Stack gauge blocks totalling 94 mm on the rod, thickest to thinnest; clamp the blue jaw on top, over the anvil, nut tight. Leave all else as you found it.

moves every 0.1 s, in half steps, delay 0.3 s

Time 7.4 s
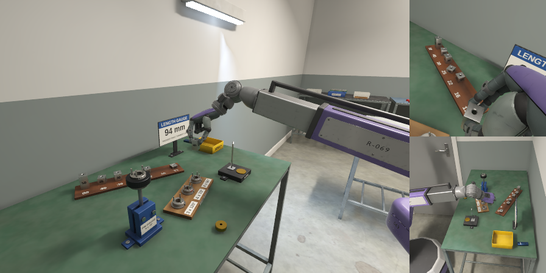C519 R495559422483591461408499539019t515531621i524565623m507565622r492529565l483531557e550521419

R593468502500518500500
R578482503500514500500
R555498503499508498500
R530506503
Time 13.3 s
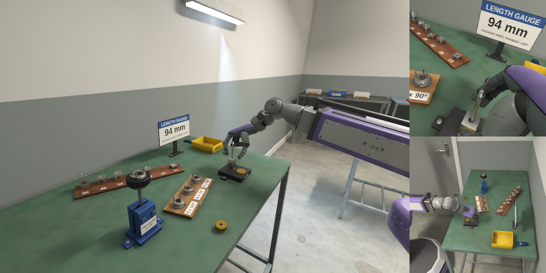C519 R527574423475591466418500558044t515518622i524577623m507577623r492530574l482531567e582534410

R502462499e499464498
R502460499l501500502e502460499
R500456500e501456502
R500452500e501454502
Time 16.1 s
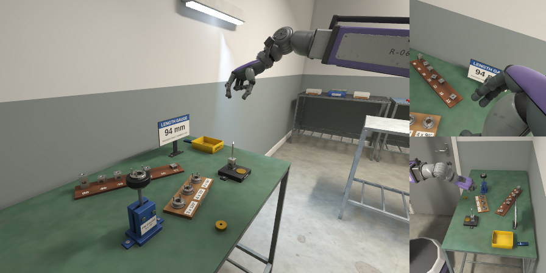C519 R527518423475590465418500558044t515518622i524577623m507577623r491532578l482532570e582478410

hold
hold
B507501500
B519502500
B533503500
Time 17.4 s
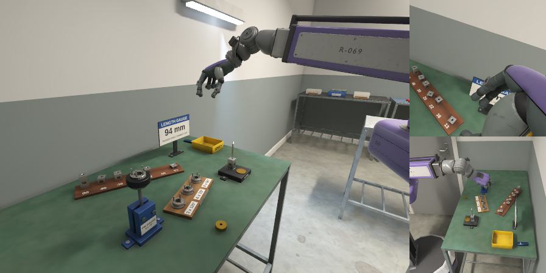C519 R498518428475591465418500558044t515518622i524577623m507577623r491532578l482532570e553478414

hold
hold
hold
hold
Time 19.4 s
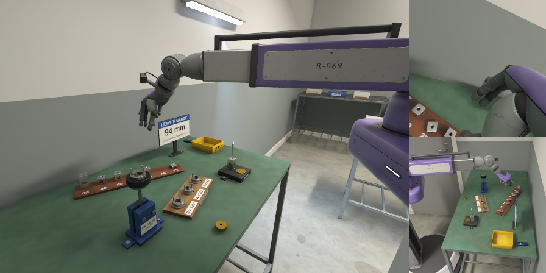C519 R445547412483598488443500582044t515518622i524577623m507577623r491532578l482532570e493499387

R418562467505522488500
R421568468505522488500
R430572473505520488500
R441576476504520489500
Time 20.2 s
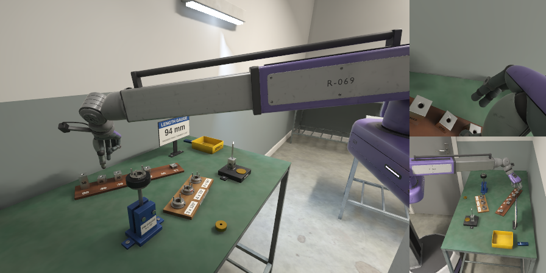C519 R412576399498600500472500596044t515518622i524577623m507577623r491532578l482532570e448523370

hold
hold
hold
hold
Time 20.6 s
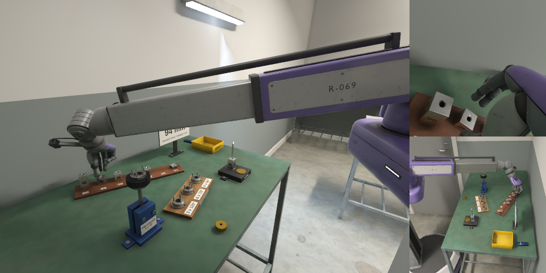C519 R411582398500600500474500597044t515518622i524577623m507577623r491532578l482532570e446527369

R502496504
hold
R504496503
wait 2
R502510499t500501500i500498500m500499500
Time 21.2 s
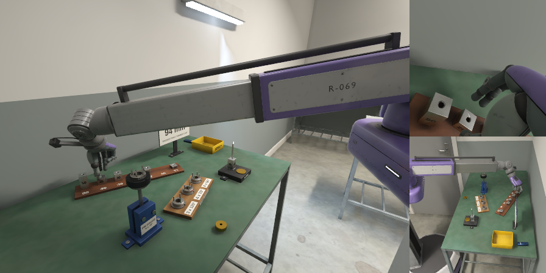C519 R411582399500600500474500597044t515518622i524577623m507577623r491532578l482532570e446527369

R502522499t500505500i500495500m500495500
R502524499t500508500i500492500m500492500
R503518501t500511500i500490500m500490500
R503510501t500510500i500489500m500489500
R503502501499500498500t500509500i500495500m500495500
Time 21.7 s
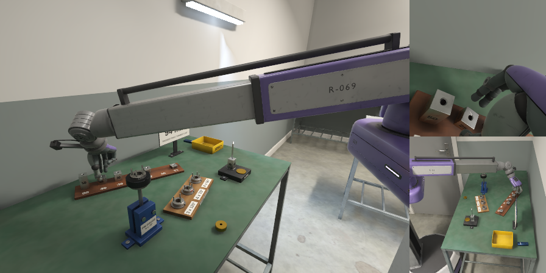C519 R411585399500600500474500597039t515520622i524574623m507574623r491532578l482532570e446530369

R503498501t500497500i500495500m500495500
R503498501500500500500t500503498i500497499m499498499
Rt501511496i499493499m499494498r500499496l501500497
Rt502522493i499492498m499492497l502499496
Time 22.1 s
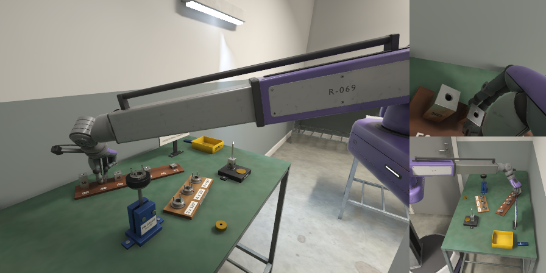C519 R411587399500600500474500597021t515529622i524565623m507565623r491532578l482532570e446531369

Rt502521492i498491497m500492496r500499496
Rt502522492i498489497m500490496r500499496l502499496
Rt502520493r500499496l501499496
Rm499489496r500499496
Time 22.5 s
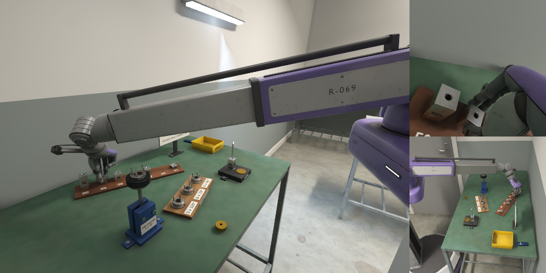C519 R411587399500600500474500597019t515529621i524563623m506564623r492531576l482532568e446531369

R501492502r500499496l501499496
R501468502500492500500r500499496
R508440503500480500500
R532426506500466500500r500499496l501501498
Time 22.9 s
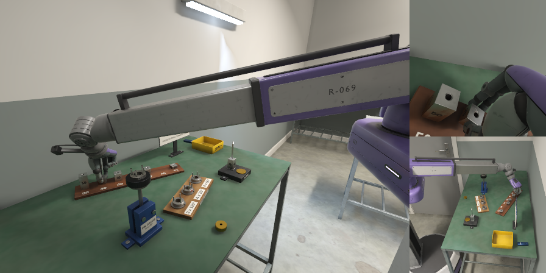C519 R411587399500600500474500597019t515530621i523564623m507564623r492530572l483530563e446531369

R560430512500452500500
R586444519498444501500r500499496l500501499
R601456523498442501500r500500496l500501499
R607468522500444500500
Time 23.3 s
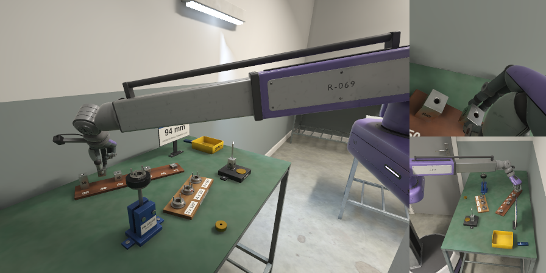C519 R415576399501600500458500591019t515530621i523564623m506564623r492529568l484530559e457520372

R610472523500442500500
R610472523500440500500
R610474523500440500500
R611476524500442500500
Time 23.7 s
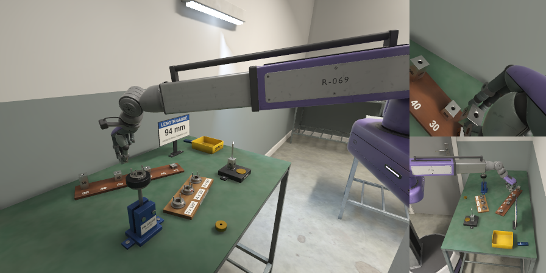C519 R433568403501600500428500570019t515530621i523564623m506564623r492528565l483531557e479514380

R611478524500442500500
R610478523499442498500
R608480524499442498500
R610480523499440498500
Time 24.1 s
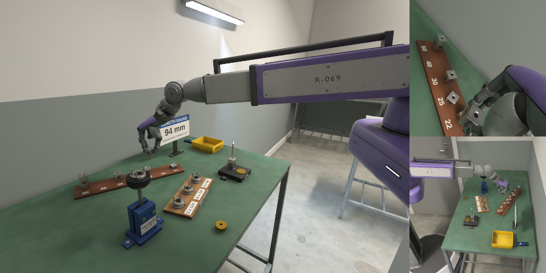C519 R458563409500600501404500529019t515530621i523564623m506564623r492528565l483531557e512509395

R610480523499440498500
R610482523498440496500
R610482523498440496500
R611482524498440496500
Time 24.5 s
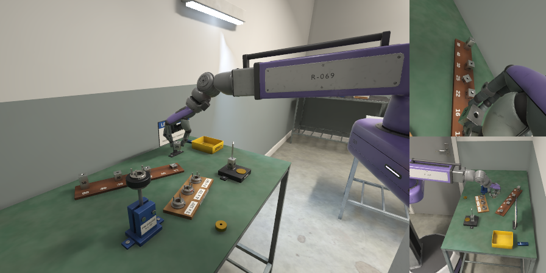C519 R478559413499600501400499492019t515530621i523564623m506564623r492528565l483531557e527506404

R611482524498440496500
R608484524498442496500
R605486521498444496500
R588490518498456496500
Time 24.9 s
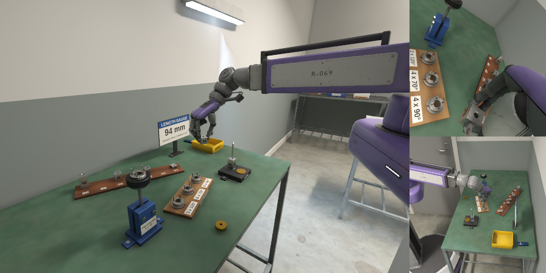C519 R501555418499600501413500451019t515530621i523564623m506564623r492528565l483531557e542503416

R565496514498472496500
R538504508500486496500
R513510504500494496500
hold
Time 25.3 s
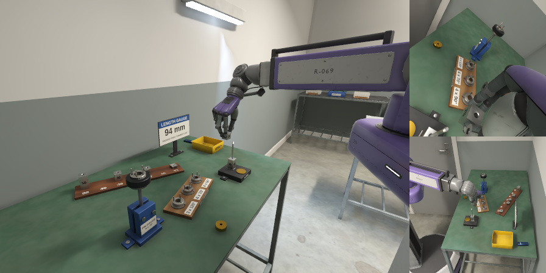C519 R523552422498600500438499421019t515530621i523564623m506564623r492528565l483531557e554501426

hold
hold
hold
hold
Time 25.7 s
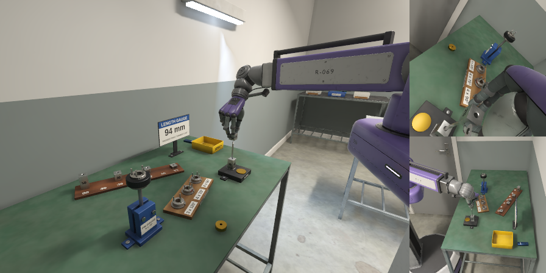C519 R526554423499600500442500419019t515530621i523564623m506564623r492528565l483531557e554502427

R501500497
hold
R499500498
hold
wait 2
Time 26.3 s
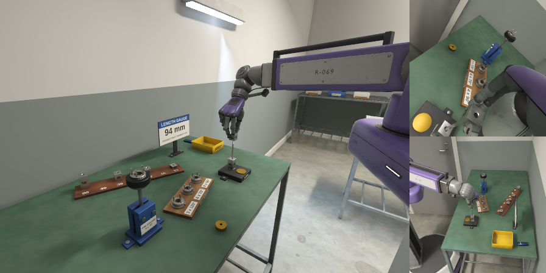C519 R526554423500600500442500419019t515530621i523564623m506564623r492528565l483531557e554502427

R502502499501500502500
R504506500502500504500
R506508499502500504500
R504508498
R502510499
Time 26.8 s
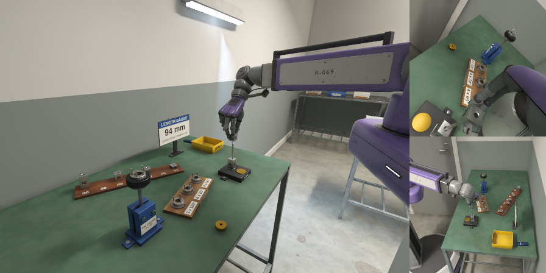C519 R526555423499600501442500419019t515530621i523564623m506564623r492528565l483531557e554502427

R500510500t501520493r500501498
R500510500
R500510500
R500508500
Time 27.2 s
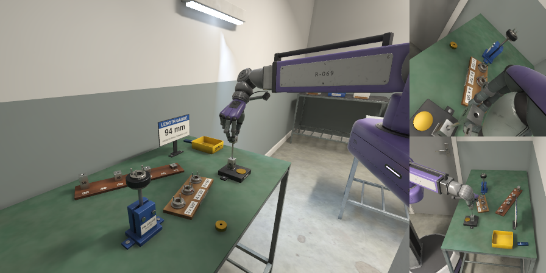C519 R527557423498600501442500419019t515530621i523564623m506564623r492528565l483531557e555504426

R502504499
hold
hold
hold
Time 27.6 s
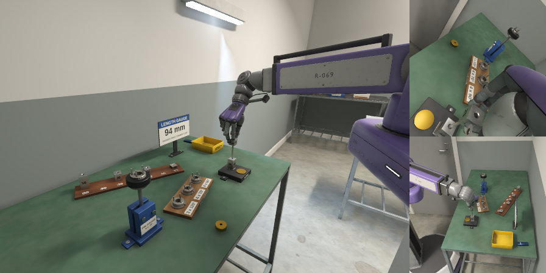C519 R527559423498600501442500419019t514530622i523563623m506564623r492529564l483531557e555506426

R500530500
R500558500
R500566500
R500554500
R500534500
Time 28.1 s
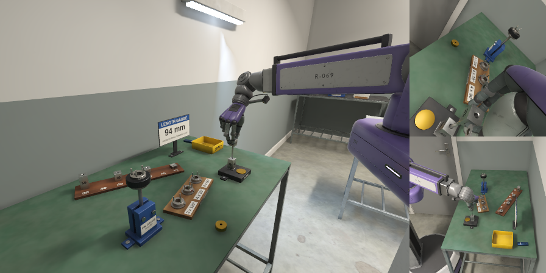C519 R527564423498600501442500419019t514530622i523563623m506564623r492529564l483531557e555511427

R500516500
hold
R502500499
hold
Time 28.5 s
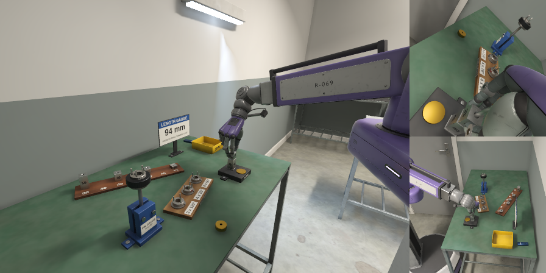C519 R527573423498600501442500419019t514530622i523563623m506564623r492529564l483531557e555517427

hold
Rt501511497i499495499m500495498l501500500
R500498500t501500500i501500500m500499500r500500501l500500501
Rt500499500i500501500m500501500r500500501l500500501
R500494500r500500499l500500501
R502470499500506500500t500500499i499501500m500501500r500500499l500500499
R500442500500512500500t500499500i500501500m500501500
R495420498500522500500t500496500i500505500m500505500r500500501l500500501
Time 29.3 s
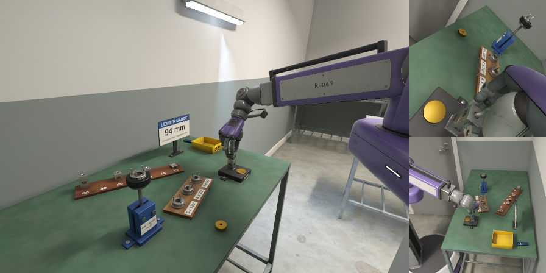C519 R527574423498600501442500419022t514528622i524565623m506565623r493529565l483531557e555518427

R485414497500532500500t500492500i500509500m500509500r500500505l500500502
R456432493498536501500t501491500i500511500m500510500r499499506l500501507
R425458489498536501500r499501509l500501510
R406482487500536500500m500504500r499502508l500501507
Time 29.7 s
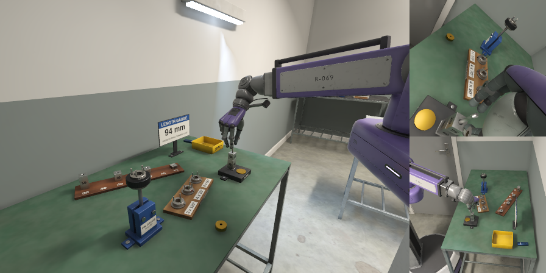C519 R525559422499600502430500428030t514524622i523569623m506570623r493529566l483531558e557505424

R402498484500536500500r500501503
R401508485501538502500r500501503l500501502
R401512485499538503500r500501502l500500505
R401516485499536503500
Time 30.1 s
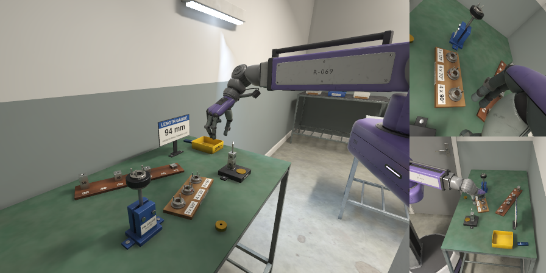C519 R508554420500600501414501449044t515518622i523577623m506577623r492530575l483532566e547501418

R401522485501536502500
R402526484501538502500
R405528485499538503500
R407532484499538503500
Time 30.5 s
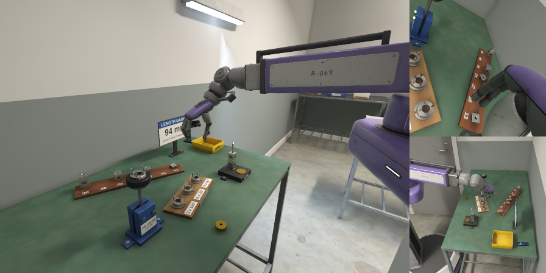C519 R487557417500600501404501473044t515518622i523577623m506577623r492531578l482532570e532504411

R408536486501536502500
R410540485501536502500
R410542485501536502500
R410544485501538502500
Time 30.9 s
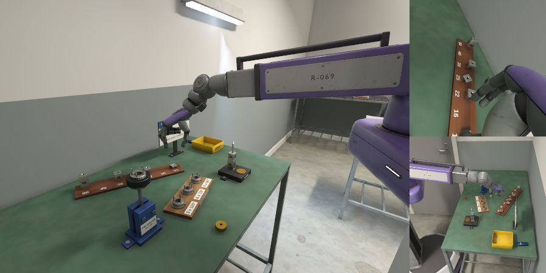C519 R470563414501600500400501496044t515518622i523577623m506577623r492531578l482532570e521508406

R412546486501536502500
R415550487499536503500
R419552487499534503500
R438548489501528502500
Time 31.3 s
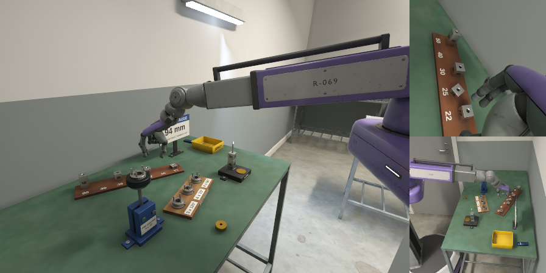C519 R449573411501600500403501525044t515518622i523577623m506577623r492531578l482532570e499517397

R461542493501518502500
R480526497501508502500
hold
R502500499500500500500
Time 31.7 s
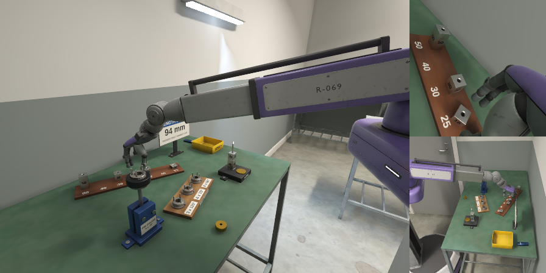C519 R437582409500600500410500543044t515518622i523577623m506577623r492531578l482532570e488525392

hold
R503500501t500501500i500498500m500498500
R503510501t500505500i500495500m500494500
R503520501t500508500i500492500m500491500
R503522501t500511500i500490500m500489500
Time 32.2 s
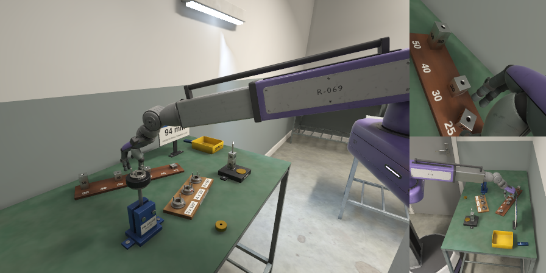C519 R435584409500600500411500545044t515518622i523577623m506577623r492531578l482532570e485528391

R503518501t500510501i500489500m500489500
Rt500509500i500494500m500494500
Rt500499500i500495500m500498500
Rt500506497m500496498r500500499l500500499
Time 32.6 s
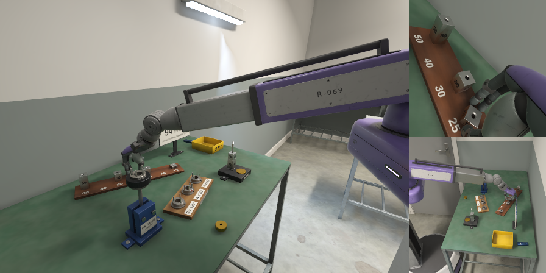C519 R435589409500600500411500545023t515528622i523566623m506565623r492531578l482532570e485532391

R500500500t501514494i499492498m500492496r500499496l501500497
Rt502522492i499491498m500490496l502499496
Rr500499496l502499496
R503498501i499490498m499489496r500499496l502499496
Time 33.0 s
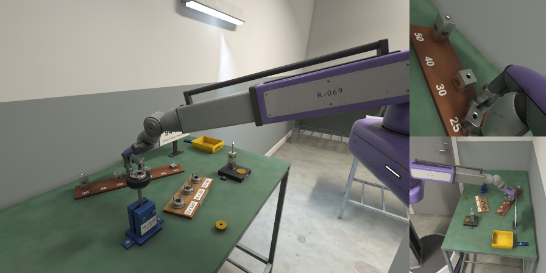C519 R435589409500600500411500545020t515528622i524563623m506563623r492531577l482532569e485532391

Rr500499496l501499496
Rr500499496l501499496
Rr500499496l501500496
Rr500499496
